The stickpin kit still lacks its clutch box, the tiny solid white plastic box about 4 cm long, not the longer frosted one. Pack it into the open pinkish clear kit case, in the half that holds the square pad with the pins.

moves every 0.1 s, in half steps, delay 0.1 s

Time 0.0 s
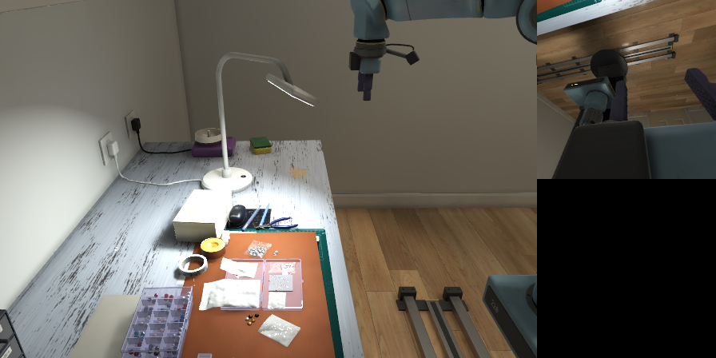C526 R557567486501600499504501600072e619517434

hold
R498508489
R495522475
R491538452501498502500
R487552434499498503500
R485562421499498503500
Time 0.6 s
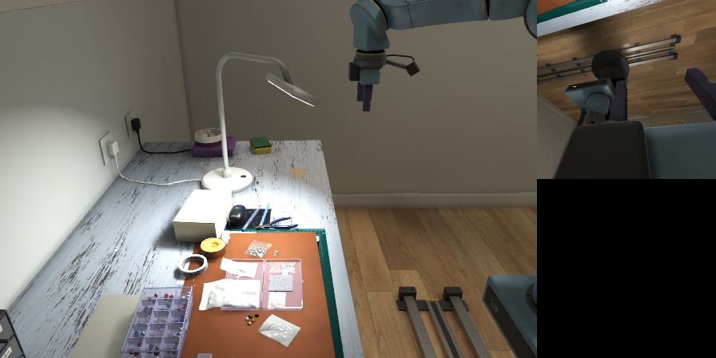C526 R555574478500600500503500600072e620516431

R483566418500498504500
R482568416500496504500
R478568418500496504500
R470570420500498504500
R465570423500498504500
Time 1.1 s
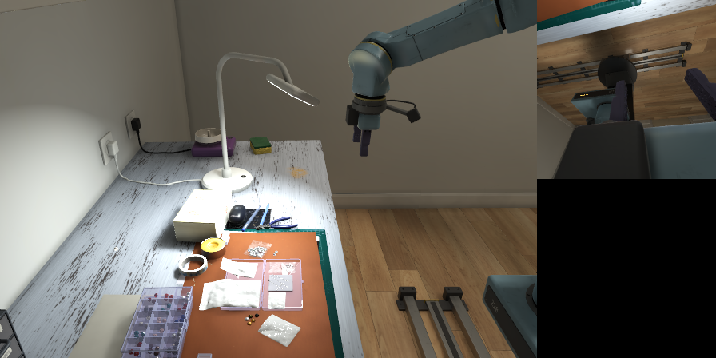C526 R550592456496600500501500600072e622514423

R456570431499496505500
R444568438499496505495
R430568446500496504500
R420564456500496504493
R412556472500496504500
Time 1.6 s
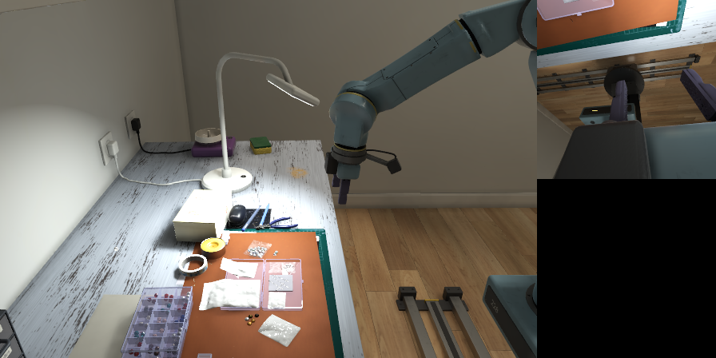C526 R535611439492600499497500600065e610518423

R404550486501498506495
R399542501500498507500
R397534513499496505494
R396528523
R395524530500498504500
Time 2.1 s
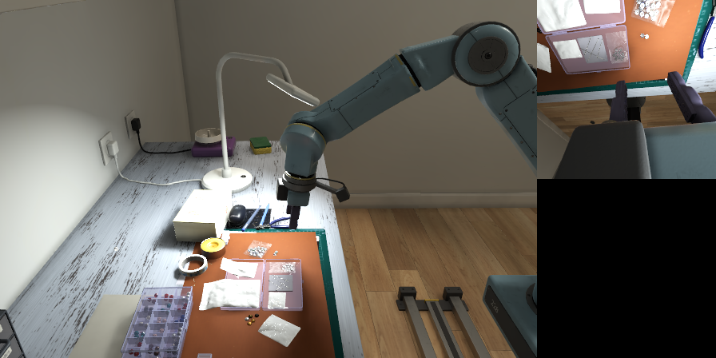C526 R508623438488599499494501600051e588532427

R398518535
R403514540
R411512537
R422510533
R439506526
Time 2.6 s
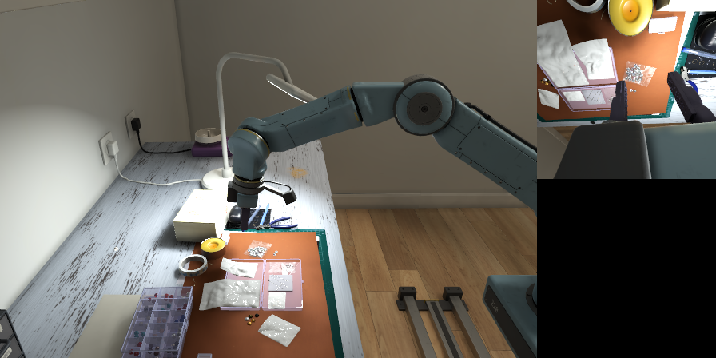C526 R482628447487599499493500600051e568554431

R457504518
R476502511
R490502506
R495500503
hold
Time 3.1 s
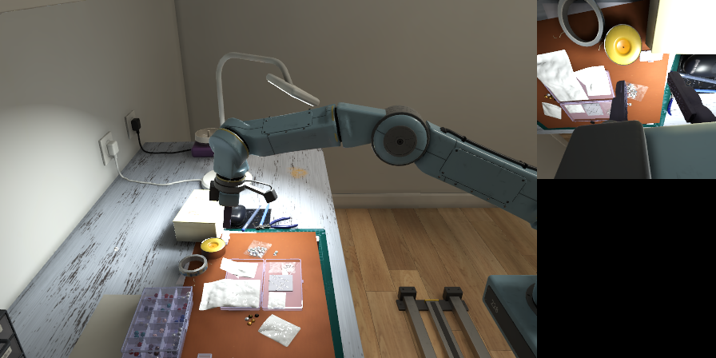C526 R474629450486599499493500600051e560569432

R500500500
hold
hold
R503516510
R507534519
R507550524500498500500
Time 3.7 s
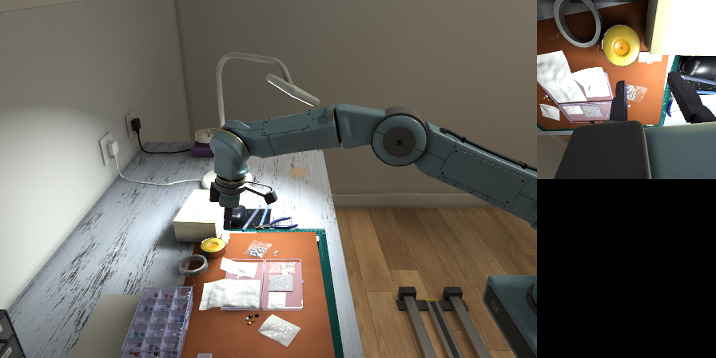C526 R474631451486599499493500600051e560569432

R505554520
R498550513
R494542506
R495530503
R497520502
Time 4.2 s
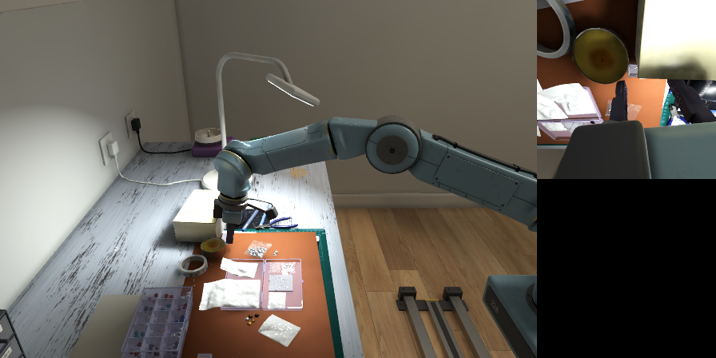C526 R474644455486599498493500600051e559575436

R495508503
R496502505
hold
hold
R500500500501500502484
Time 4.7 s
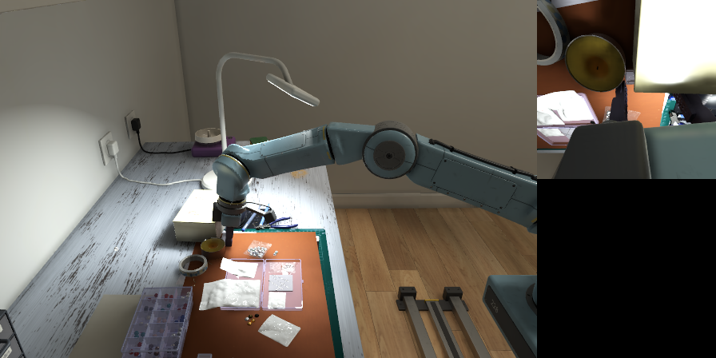C526 R474646456486599499493500600051e558578436

hold
R500500500500500500500
R500500500
hold
hold
R504482502500500500495
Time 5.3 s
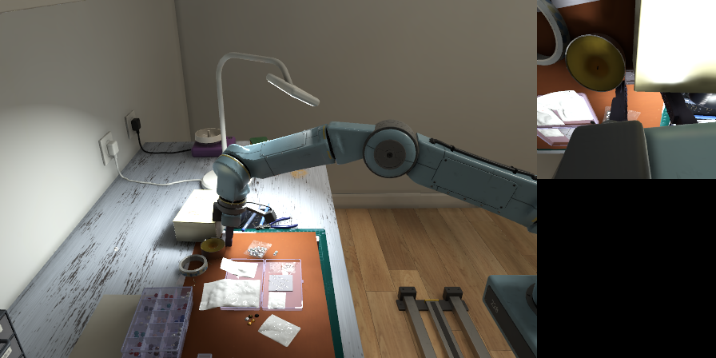C526 R474645456486599499493500600039e558577436

R509460504
R517434502
R526424492
R539432468500502500500
R548454443500504500500
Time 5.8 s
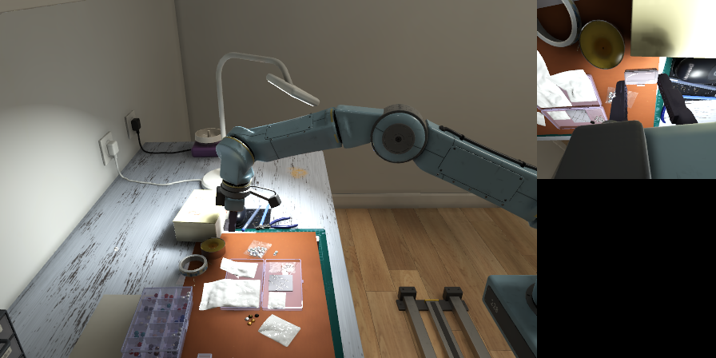C526 R477633456486599499493500600039e562567436

R553478423499506498500e544416468
R553496416499506498500e540430465
R555506411500506500500e536438458
R557506410500506500500
R554510414499506498500
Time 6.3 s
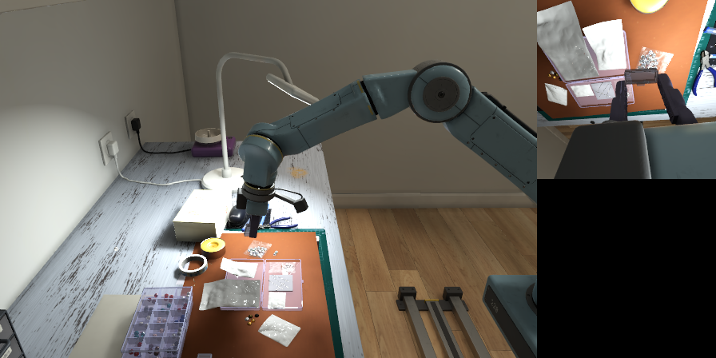C526 R491628436485599500498500600039e573545426

R552512415499506498500
R552516415500506500500
R551520420500506500500
R544526433
R535528448
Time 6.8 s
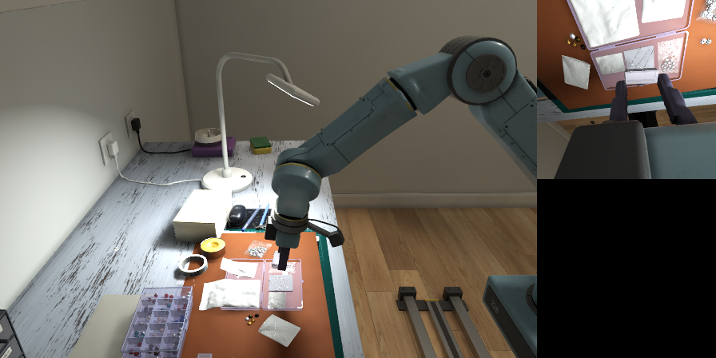C526 R506632413485599500504500600039e581535414

R523528464
R514524476
R507514492
hold
R500500500
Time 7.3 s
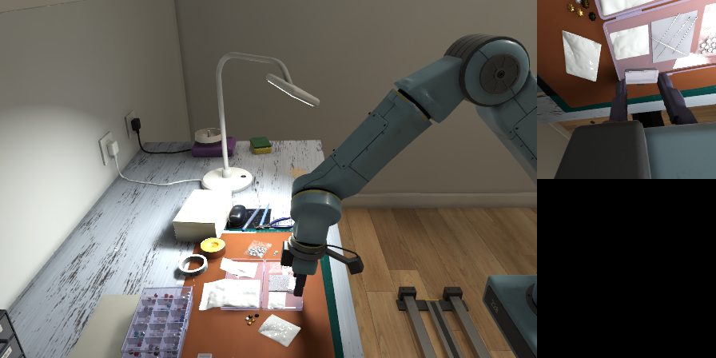C526 R512638404486599500504500600038e581534409

hold
hold
R498512501
R497522502
R496524500502502499500
R498520501
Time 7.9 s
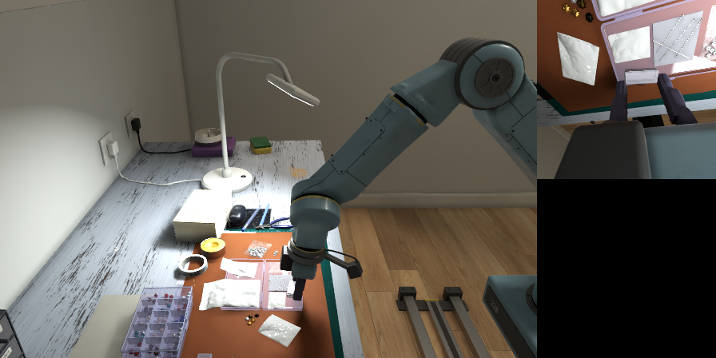C526 R511641404486599501504500600039e580536409

R500518500
R501514502
R500510500
R500506500
hold
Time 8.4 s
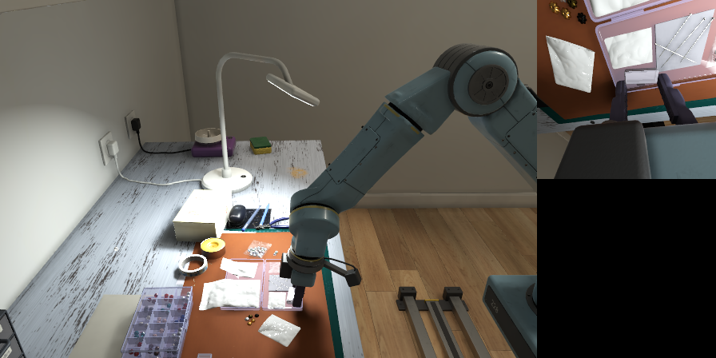C526 R511645404486599501505499600038e578538408

R500500500
hold
hold
R500500500500500500510
R500500500500500500505
hold
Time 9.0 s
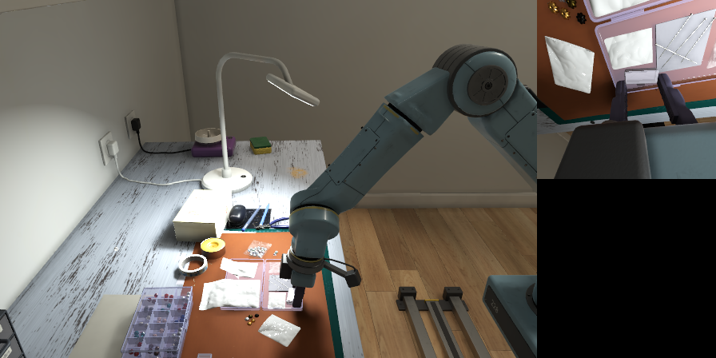C526 R511645404486599501505499600039e577538408

hold
R500496500
R499486498
R499470498500500500528
R502452499
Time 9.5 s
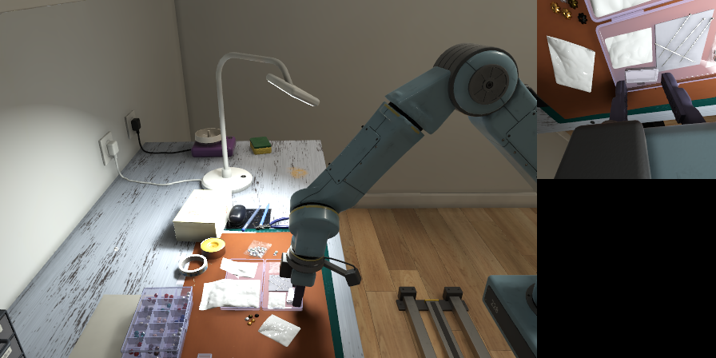C526 R511644404486599501505499600044e578537408

R507436500
R519428501
R528432500
R528444500
R521464500
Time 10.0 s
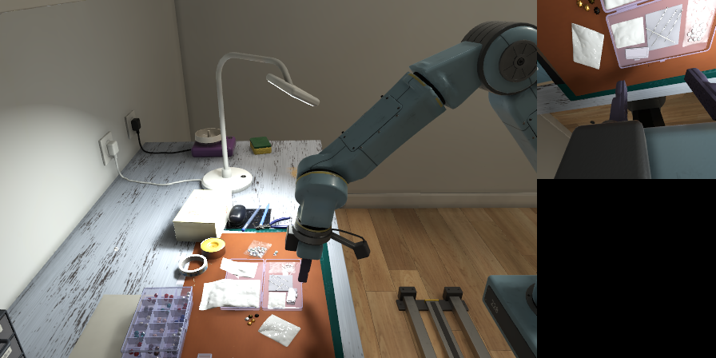C526 R515627404486599501505499600072e588529408

R512486500
hold
hold
hold
hold
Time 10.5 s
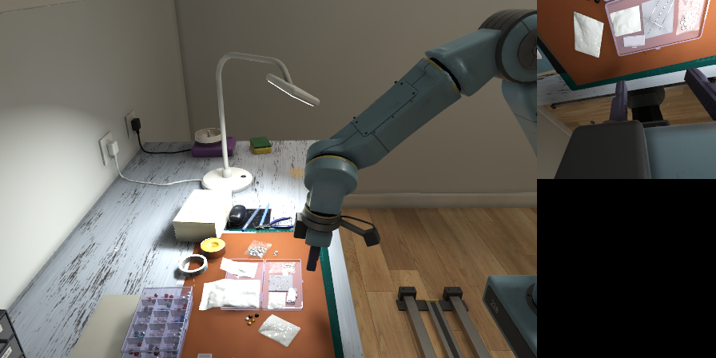C526 R518623404486599501505499600072e592526408

hold
hold
hold
hold
hold
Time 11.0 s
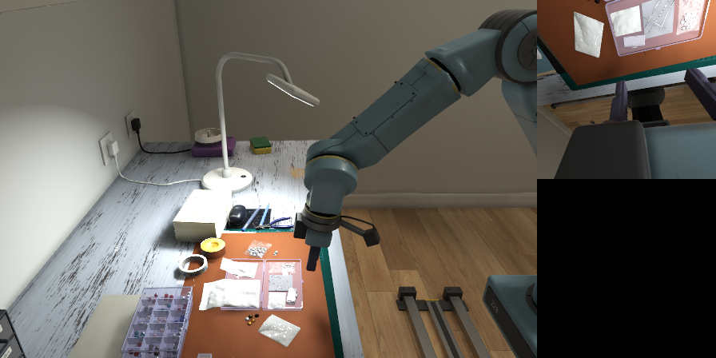C526 R518623404486599501505499600072e592526408

done
